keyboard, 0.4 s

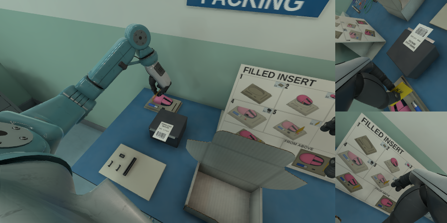R 330 259 145, 0 100 0, 59 0 81, 96, tips 15 -12 123, 21 106 124, 4 106 125. L -42 372 455, -19 95 25, -88 -27 38, 0, tips 15 -40 124, 16 -53 125, 7 -45 63. Base. Head 36 47. Camera 501, 0 73 69, 100 0 0

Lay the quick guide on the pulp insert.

L> d37 f33 w14 k1 l1
